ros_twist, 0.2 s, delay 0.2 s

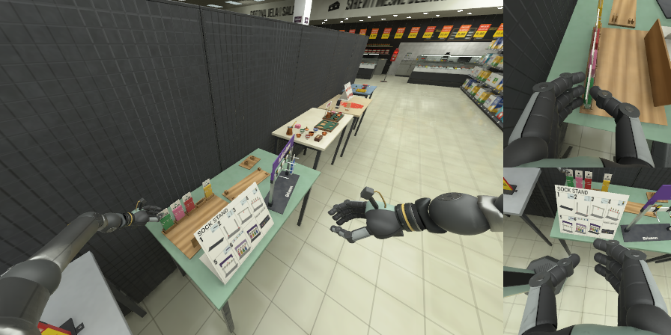R 472 -187 480, 31 65 -69, 94 -33 11, 21, tips 0 -20 145, 23 18 147, 0 18 146, -23 18 147. L 635 592 165, 73 -24 -64, -38 -92 -8, 6, tips 0 13 145, 23 -12 146, 0 -11 147, -23 -12 146. Base. Head 9 36. Camera 141 14 897, 80 12 -59, 15 -99 0

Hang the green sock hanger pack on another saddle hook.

right_twist: {linear: {x: 0.000, y: 0.000, z: 0.000}, angular: {x: 0.00, y: 0.00, z: 0.00}}
right_gripper: {position: 0.021}
right_thumb: {thumb_x: 0.000, thumb_y: 0.000, thumb_z: 0.000}
right_index: {index_x: 0.000, index_y: 0.000, index_z: 0.000}
right_middle: {middle_x: 0.000, middle_y: 0.000, middle_z: 0.000}
right_ring: {ring_x: 0.000, ring_y: 0.000, ring_z: 0.000}
left_twist: {linear: {x: 0.001, y: -0.001, z: 0.011}, angular: {x: 0.00, y: 0.00, z: 0.00}}
left_gripper: {position: 0.000}
left_thumb: {thumb_x: 0.000, thumb_y: 0.001, thumb_z: 0.000}
left_index: {index_x: 0.000, index_y: 0.011, index_z: 0.000}
left_middle: {middle_x: 0.000, middle_y: 0.007, middle_z: 0.000}
left_ring: {ring_x: 0.000, ring_y: 0.011, ring_z: 0.000}
cmd_vel: {linear: {x: 0.000, y: 0.000}, angular: {z: 0.00}}
head: {pan: 0.00, tilt: 0.00}
